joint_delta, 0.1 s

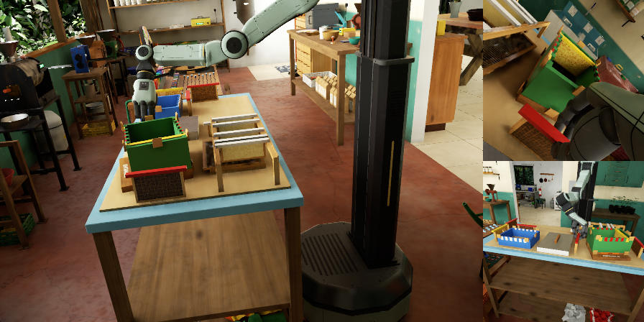R joints 10 52 41 38 -92 -99, 770 6 968, 12 0 -99, 3 100 0, 13, tips 20 38 148, 31 71 150, 8 71 150, -14 49 71. Torso joints 722. Base. Camera 537 1425 1403, -6 -91 -40, -99 10 -8

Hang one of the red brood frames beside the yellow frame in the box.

R500498556502458533487t501516496i499494498m500493497r500501498 B500500500
